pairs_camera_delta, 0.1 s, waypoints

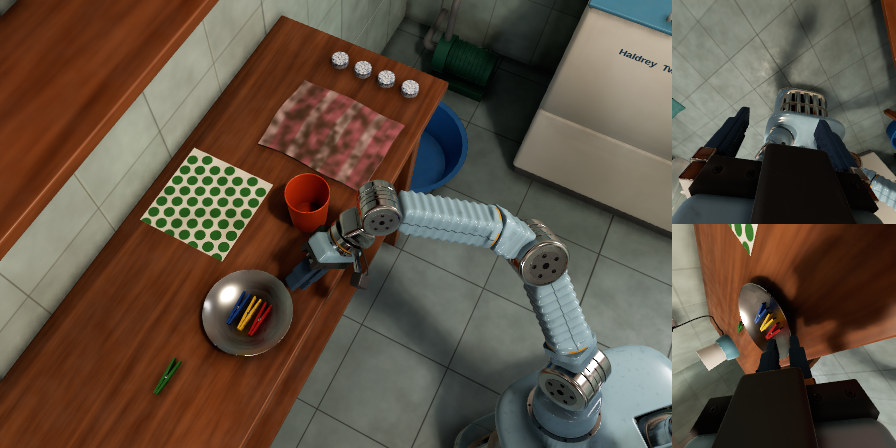R -69 105 1157, -63 59 50, 64 4 76, 18. L 274 641 862, 0 45 89, -29 -85 43, 94. Camera 1144, 0 -45 -89

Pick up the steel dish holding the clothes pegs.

R: position x=-4 y=+4 z=+8 | L: position x=+0 y=+0 z=+0 rotation rx=+0.0 ry=-0.1 rz=+0.0
